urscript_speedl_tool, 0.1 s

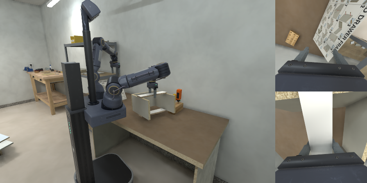R 132 385 1205, 4 100 -8, -47 9 88, 66. L -263 240 1681, 4 99 12, -90 -2 44, 84. Base. Camera 597, 0 27 96, 100 1 0

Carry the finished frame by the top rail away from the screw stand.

speedl(in_tool([0.014, -0.209, 0.015, 0.00, -0.01, -0.10]), a=5) # right
rq_move(126) # right
speedl(in_tool([0.000, 0.000, 0.000, 0.00, 0.00, 0.00]), a=5) # left
rq_move(60) # left
set_base([0.000, 0.000, 0.00])
